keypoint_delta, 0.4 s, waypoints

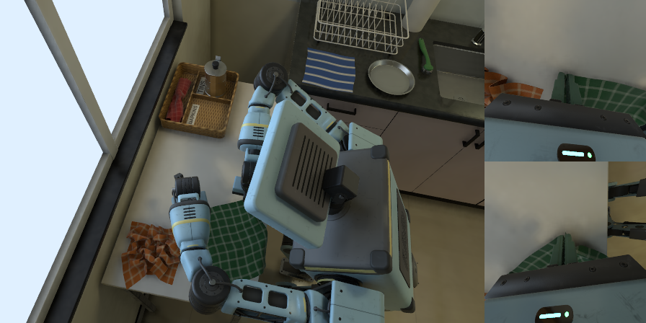R 104 1152 504, -1 100 1, 98 1 -20, 2. L -91 1170 452, 0 100 0, 97 0 25, 6. Base. Camera 1183, 6 87 50, 100 -7 0

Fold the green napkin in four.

R500500500495501501504501499 L502502500494500499504500501 B500500500
